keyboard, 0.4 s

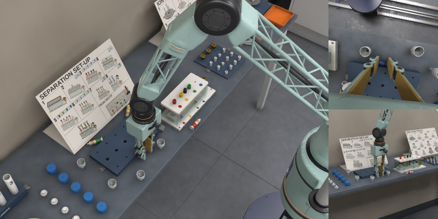R -63 1467 949, 0 100 0, -58 0 -81, 34. Camera 1492, 1 78 62, 100 -1 0

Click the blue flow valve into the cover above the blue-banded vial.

> r7 x4
